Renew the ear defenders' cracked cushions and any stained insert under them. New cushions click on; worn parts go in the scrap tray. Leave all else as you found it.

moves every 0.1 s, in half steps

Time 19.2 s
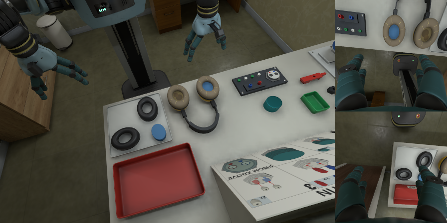C559 R406591334500600500594500533112t519434631i519566631m481566631r481434631e346550380 L519608375500600500406500467112t519566631i519434631m481434631r481566631e538564449

R499498503 L499498503
B503502500
B510508500
B519516500
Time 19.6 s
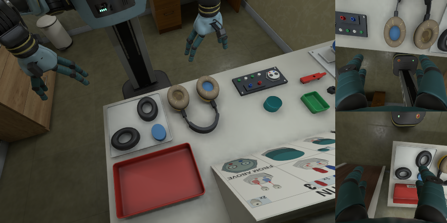C559 R408591333501600500594499533112t519434631i519566631m481566631r481434631e348550379 L522607374500600500406500467112t519566631i519434631m481434631r481566631e539564448

B529524501
B537531501
B542535501
B546538500
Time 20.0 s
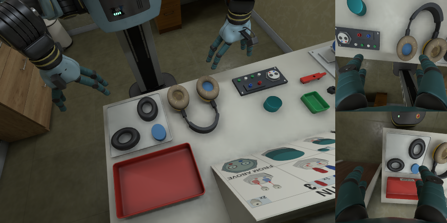C559 R429592321500600500594500533112t519434631i519566631m481566631r481434631e366550369 L542608362500600500406500467112t519566631i519434631m481434631r481566631e556564438

B548540500
B548540501
B545538501
B541534501
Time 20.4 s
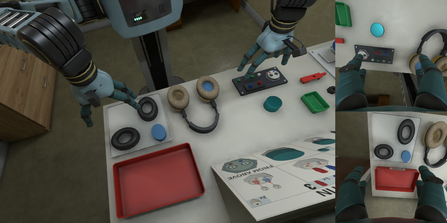C559 R452591307500600500594500533112t519434631i519566631m481566631r481434631e389550355 L565608349500600500406500467112t519566631i519434631m481434631r481566631e580564424

B535529501
B527522500
L493496503 B517514500
B508507500
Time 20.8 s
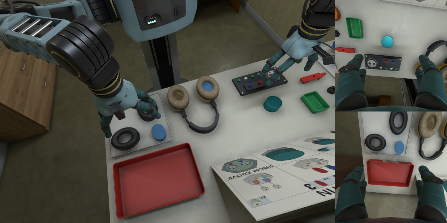C559 R464591300500600500594500534112t519434631i519566631m481566631r481434631e402550347 L577608342500600500406500466112t519566631i519434631m481434631r481566631e594564417

hold
hold
hold
hold
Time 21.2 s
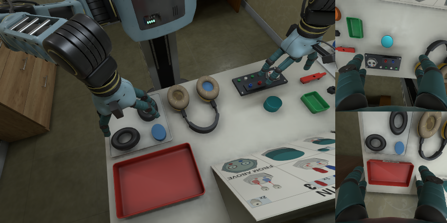C559 R463591301500600500594500533112t519434631i519566631m481566631r481434631e403550347 L576607342500600500406500466112t519566631i519434631m481434631r481566631e594564416

R502502499
hold
hold
hold
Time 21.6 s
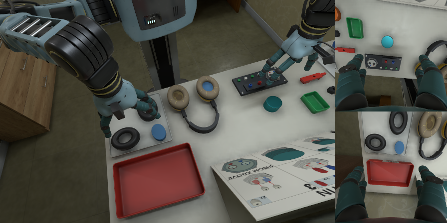C559 R463591301500600500594500533112t519434631i519566631m481566631r481434631e403550346 L576608342500600500406500466112t519566631i519434631m481434631r481566631e594564416

hold
hold
R505506511500482500500t500509500i500491500m500491500r500509500 L478508495499508507500t500490500i500510500m500510500r500490500
R511512524500462500500t500512500i500488500m500488500r500512500 L455518487498518516500t500488500i500512500m500512500r500488500
R518522536500440500500t500508500i500493500m500493500r500507500 L428528475498530525500t500489500i500511500m500511500r500489500
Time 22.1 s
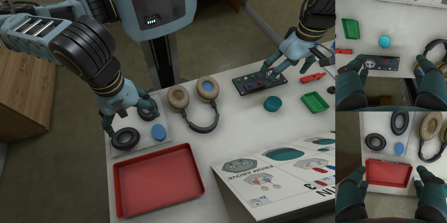C559 R464592302500600500591500542101t519442632i519559632m481559632r481441632e403550346 L573609341496600500404496471100t519558631i519441632m481441632r481559632e594565415

R524528544500426500500t500508501i500487502m500487502r500513502 L412536469497538532500t500489500i500511500m500511500r500489500
R526530548500416500500t500502500i500497500m500497500r500503500 L399542464497542537500t500489500i500511500m500511500r500489500
R527530549500414500500t500511501i500484501m500484501r500516501 L396544463496544539500t500489500i500511500m500511500r500489500
R527530551500412500500t500499499i500502498m500502498r500498498 L393544462496544539500t500489500i500511500m500511500r500489500
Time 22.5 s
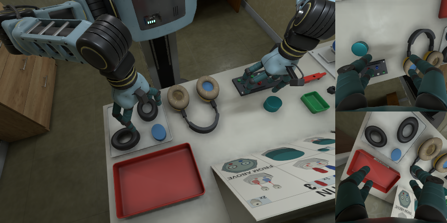C559 R469598310499600500561501580084t519449632i519549632m481549632r481451632e402553346 L556616335476597502403477494074t519544631i519454631m481454631r481546631e590570407

R527532551500412500500t500509500i500487500m500487500r500513500 L393544462496544539500t500489500i500511500m500511500r500489500
R527532551502412499500t500495499i500507499m500507499r500493499 L393544462496544539500t500489500i500511500m500511500r500489500
R527532549502414499500i500507499e506508495 L396546463496544539500t500488500i500511500m500511500r500489500
R527532549502414499500m500509499r500491499 L403548465495542537500t500488500i500512500m500512500r500488500
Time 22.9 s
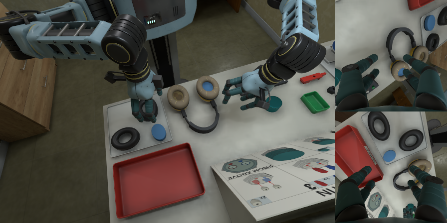C559 R474603318499600500511500599083t519449632i519549632m481549632r481451632e402555345 L538624328456589510413455520048t519531632i519466632m481466632r481534632e582578396

R527530549500414500500 L414552470495536533500t500487500i500512500m500512500r500488500
R527530551500412500500 L439554481495524522500t500494499i500512499m500512499r500487499
R527530551500412500500 L465552490t500495499i500506499m500506499r500494499
R527532551502412499500 L486536498497504503500i500502499m500502499r500498499
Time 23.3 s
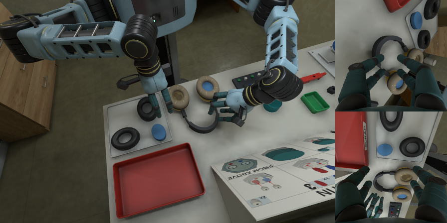C559 R479609327499600499458500591090t519447631i519553631m481553631r481447631e404557343 L525633324445582517426443535025t519520631i519479631m481479631r481521631e572585389

R529532550502414499500 Lt500493498i500509497m500509497r500491497
R529532550502414499500 Lt500499500i500503500m500503500r500497500
R527530551500414500500 Lt500494498i500512497m500512497r500488497
R527530551500412500500e525512491 Lt500502501i500498501m500498501r500502501
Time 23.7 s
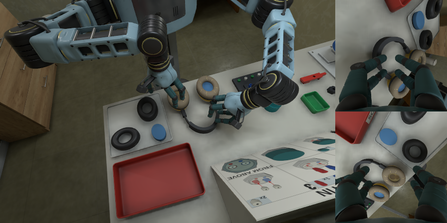C559 R484615335500600500418500557090t519447631i519553631m481553631r481447631e408560341 L525635323445582517426443536015t519515630i519485630m481485630r481515630e572586389

R527530551500412500500e527510492 Lt500503501i500497501m500497501
R528532549502412499500 Li500495502m500495502r500505502
R526532548500414500500
R522534540501420497500
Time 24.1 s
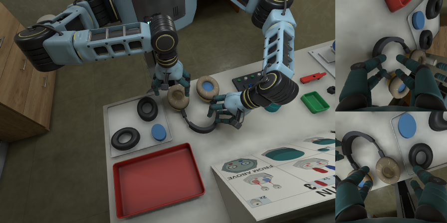C559 R489621344499600500400499506090t519447631i519553631m481553631r481447631e413562340 L525635323445582517426443536019t519518631i519482631m481482631r481518631e572586389

R518536536501428497500
R514542527500452500500
R509546520500476500500
R506536513
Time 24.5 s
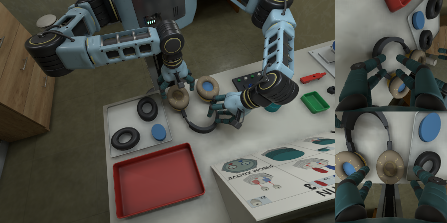C559 R492628349500600500404500473090t519447631i519553631m481553631r481447631e416566339 L525635323445582517426443536020t519518631i519482631m481482631r481518631e572586389

hold
hold
hold
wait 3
L497498503
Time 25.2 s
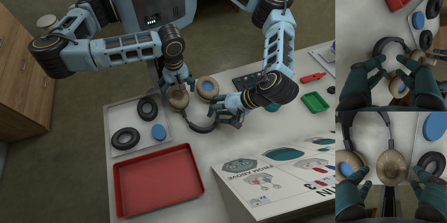C559 R492630349500600500404500473090t519447631i519553631m481553631r481447631e417567339 L525635323445582517426443536020t519518631i519482631m481482631r481518631e572586389

hold
hold
R499498503
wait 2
R497514503 L501510506
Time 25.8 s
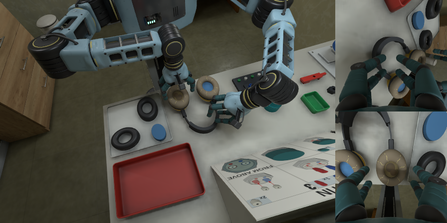C559 R492630349500600500404500473090t519447631i519553631m481553631r481447631e417567339 L525635324445582517426443536020t519518631i519482631m481482631r481518631e572586389

R498530505 L500522509
R498540505 L500528509e500504500
R500542504 L500526504e496508500
R499540503 L499522503e495506498
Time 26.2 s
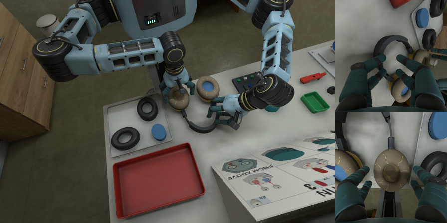C559 R492637350500600500404500473090t519447631i519553631m481553631r481447631e417570338 L525640324445582517426443536020t519518631i519482631m481482631r481518631e572587390

R499534503 L499522503
R499522503 L499514503
R501510502499498498500
Lm500495502
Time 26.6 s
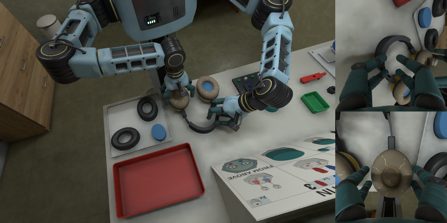C559 R492641350500600500404500472090t519447631i519553631m481553631r481447631e418572338 L525642324445582517426443536018t519518631i519484630m481487629r481518631e572588390

Rt500506500i500494500m500495500r500505500 L497506503m500494502
Rt500512500i500488500m500489500r500511500 Li500497501m500492503
Rt500512500i500488500m500489500r500511500 Lm500491503
Rt500499500i500499500m500500499r500499500 Li500496501m500490503
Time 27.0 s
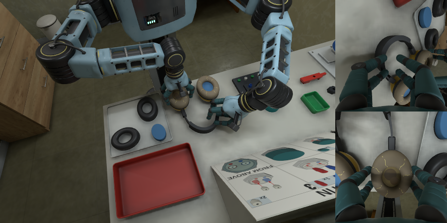C559 R492641350500600500404500472080t519453631i519549631m481549631r481452631e418572338 L525642324445582517426443536018t519518631i519484630m481487629r481518631e572588390

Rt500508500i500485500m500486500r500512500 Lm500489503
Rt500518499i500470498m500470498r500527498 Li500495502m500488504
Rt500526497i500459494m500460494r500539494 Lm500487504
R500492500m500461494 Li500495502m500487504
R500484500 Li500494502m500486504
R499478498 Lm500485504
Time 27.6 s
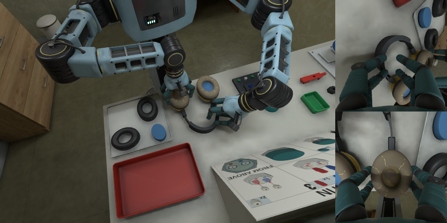C559 R492640350500600500404500472076t519455631i519547631m481547631r481455632e418572338 L525641324445582517426443536019t519518631i519483631m481486630r481518631e572588390

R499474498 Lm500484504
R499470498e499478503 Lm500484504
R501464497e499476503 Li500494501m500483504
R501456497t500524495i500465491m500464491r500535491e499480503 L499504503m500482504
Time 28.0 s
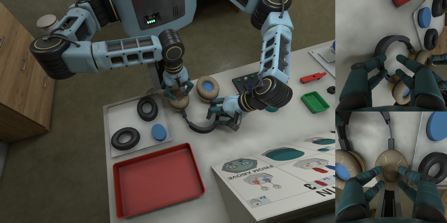C559 R492634350501600500404500472023t519477629i519516628m481517628r481483628e417568338 L525641324445582517426443536020t519518631i519482631m481485630r481518631e572588389

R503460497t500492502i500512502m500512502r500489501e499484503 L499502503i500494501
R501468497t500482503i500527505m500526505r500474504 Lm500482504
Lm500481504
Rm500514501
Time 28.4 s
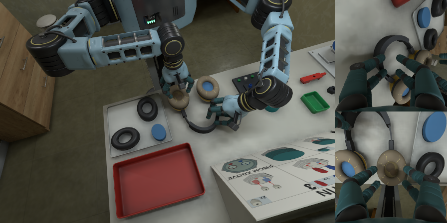C559 R492629349501600500404501472057t519463631i519535631m481535631r481465631e417566339 L525641325445582517426443536022t519518631i519480631m481483631r481518631e572588389

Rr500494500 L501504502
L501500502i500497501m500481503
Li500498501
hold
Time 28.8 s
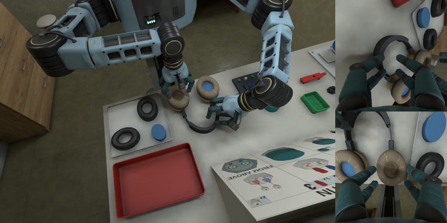C559 R492629349501600500404500472061t519461631i519539631m481539631r481461631e417566339 L525640325445582517426443535023t519518631i519478632m481481631r481518631e572588390

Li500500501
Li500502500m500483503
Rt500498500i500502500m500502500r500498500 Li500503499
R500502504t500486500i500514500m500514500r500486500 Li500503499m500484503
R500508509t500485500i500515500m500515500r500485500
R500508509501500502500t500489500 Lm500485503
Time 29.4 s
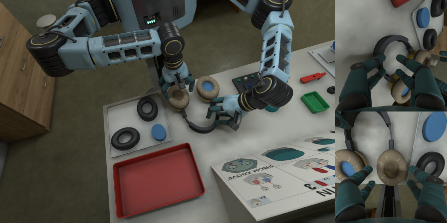C559 R492630350501600500404500472081t519451631i519548632m481548632r481452631e417566339 L525640325445582517426443535021t519518631i519481632m481481632r481518631e572588390

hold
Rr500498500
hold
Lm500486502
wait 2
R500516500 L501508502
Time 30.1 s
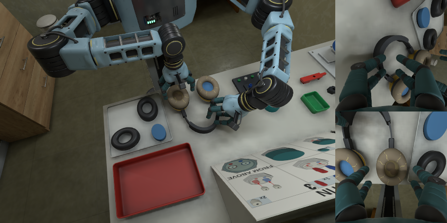C559 R492630350500600500404500472091t519447631i519554632m481553631r481446631e417566339 L525640325445582517426443535020t519518631i519481631m481481631r481518631e572588390

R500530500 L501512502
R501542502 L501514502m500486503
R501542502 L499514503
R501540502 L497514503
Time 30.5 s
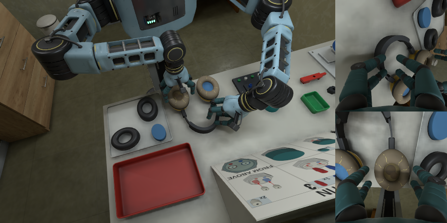C559 R492636350500600500404500472091t519447631i519554632m481554631r481446631e418569338 L525641324445582517426443535020t519518631i519482631m481484630r481518631e572588389

R498536501 L497514503
R498524501 Lm500482504
hold
Li500499500m500480504
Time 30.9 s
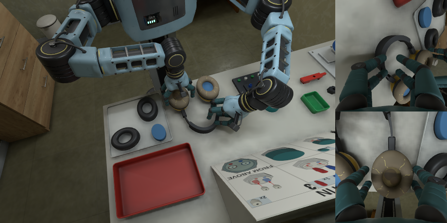C559 R492641350500600500404500472091t519447631i519554632m481554631r481446631e418571338 L525641324445582517426443536019t519518631i519483631m481485630r481518631e572588389

Rt500505500i500495500m500495500r500506500
Rt500511500i500489500m500489500r500512500 Li500498500m500479504
Rt500511500m500489500r500512500 Lm500478505
Rt500510500i500490500m500495500r500505500 Lm500477505
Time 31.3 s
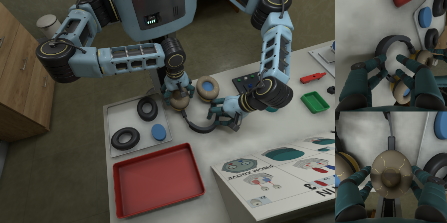C559 R492641350500600500404500472079t519453631i519548631m481548631r481453631e418571338 L525641324446582517426443536019t519518631i519483631m481485630r481518631e572588389

Rt500504500i500493500m500492500r500507500
Rt500514500i500477499m500476499r500522499 Lm500476505
Rt500523498i500463495m500462495r500537494 Li500498501
Rt500526497i500460494m500459494r500539493 Lm500475505
R500498500r500539493
R500492500m500460493 Lm500474505
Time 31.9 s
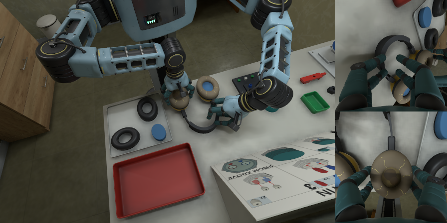C559 R492641350500600500404500472076t519455631i519547631m481547631r481455631e418571338 L525641324446582517426443536020t519518631i519482631m481484630r481518631e571588389

R502484499
R502480499 Lm500473504
R501476497
R501470497 Lm500472504
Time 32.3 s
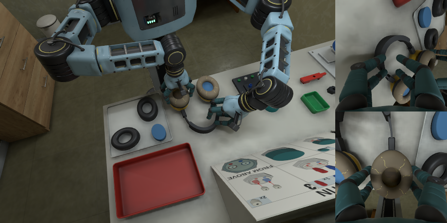C559 R492638350500600500404500472076t519455631i519547631m481547631r481455631e418570338 L525641324446582517426443536020t519518631i519482631m481484630r481518631e571588389

R500462496
R500458496 L497510503m500471504
R500456496 L497508503
R501468497 Lm500471504
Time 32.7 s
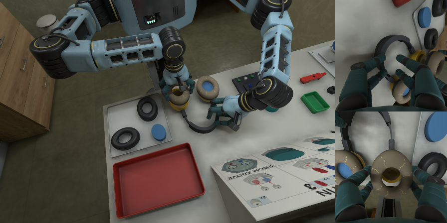C559 R492631349500600500404500472076t519455631i519547631m481547631r481455631e417567338 L525641324446582517426443536021t519518631i519481631m481483631r481518631e571588389

L497508503i500501500m500471504
hold
Lm500471503
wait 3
Lm500472503
R502502499
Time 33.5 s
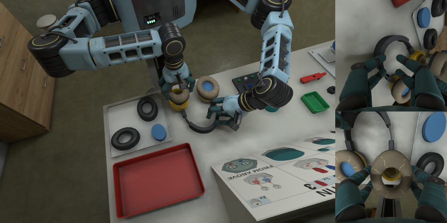C559 R492629349500600500404500472076t519455631i519547631m481547631r481455631e417567339 L525640325445582517426443535020t519518631i519482631m481482631r481518631e572588389

hold
hold
hold
R490498478499504498500t499522498i500465495m500464495r500535494
R478498451499506498500t499518499i500471497m500470497r500529496
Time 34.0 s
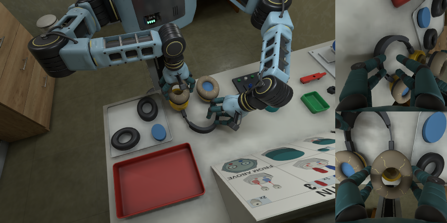C559 R492629348500600500404500473076t519455631i519547631m481547631r481455631e417567339 L525640325445582517426443535020t519518631i519482631m481482631r481518631e572588389

R464498420500508500500t499515500i500475499m500474499r500525498
R455496400498510501500t500513500i500478499m500478499r500521499
R450496389498512501500t500512500i500481500m500480500r500519499
R447496386498514501500t500511500i500482500m500481500r500517499e464500507 Lm500473502
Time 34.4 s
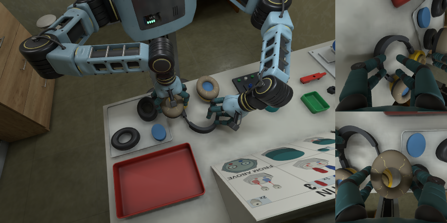C559 R485629332500600500402500478077t519455631i519547631m481548631r481455631e409568339 L525640325445582517426443535020t519518631i519482631m481482631r481518631e572588389

R447496386498512501500t500510500i500483500m500483500r500516500
R448496383498512501500t500509500i500484500r500515500
R448496383498512501500i500485500m500484500
R450496382496514502500r500514500
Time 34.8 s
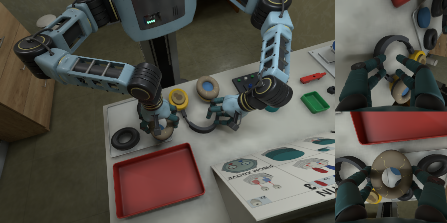C559 R476628311500600500401500486077t519454631i519548631m481548631r481454631e405569340 L525641325445582517426443535020t519518631i519482631m481481631r481518631e572588389

R450494382496514502500t500509500m500485500
R448494383496514500500
R449494385496512500500i500486500
R449498385496512500500t499508500
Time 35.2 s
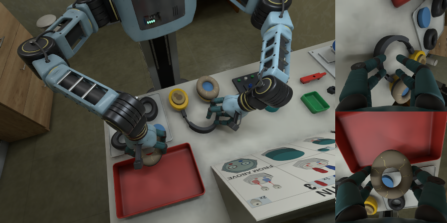C559 R466627290500600500400500494077t519454631i519548631m481548631r481454631e407570340 L525641325445582517426443535020t519518631i519482631m481481631r481518631e572588389

R452512392496512502500
R456530406496510502500r500513500 Lm500474503
R464556439
R475576469
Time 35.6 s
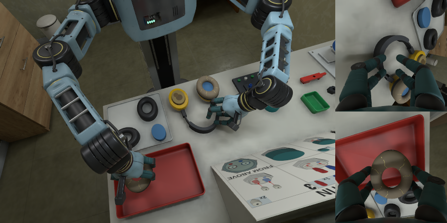C559 R458632274500600499400500500077t518454631i519548631m481548631r481454631e416574338 L525641325445582517426443535020t519518631i519482631m481481631r481518631e572588389

R485578491498502501500
R492570501
R497554503
R499542503t500506500i500490500m500489500r500510500
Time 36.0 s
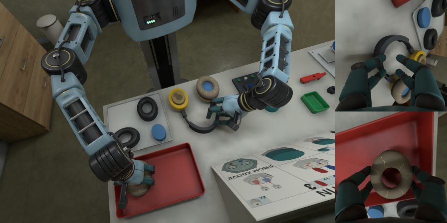C559 R456645273500600499400500501077t518454631i519548631m481548631r481454631e416579338 L525641325446582517426443535020t519518631i519482631m481481631r481518631e572588389

R501526502t500502500i500497500m500496500r500503500
R501512502t500499500i500501500m500501500r500499500
R501504502t500497500i500503500m500503500r500497500 Lm500475504
Rt500495500i500505500m500505500r500495500
